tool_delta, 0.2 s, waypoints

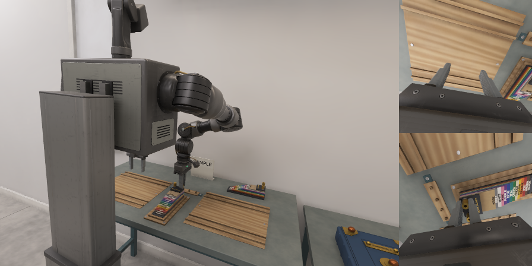R -57 496 1022, 0 100 0, -40 0 -92, 15. L -321 464 1121, 0 100 0, 93 0 -37, 68. Base. Camera 1437, 1 21 98, 100 -7 0

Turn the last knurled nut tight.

R500500500500500561492 L500500500 B500500500
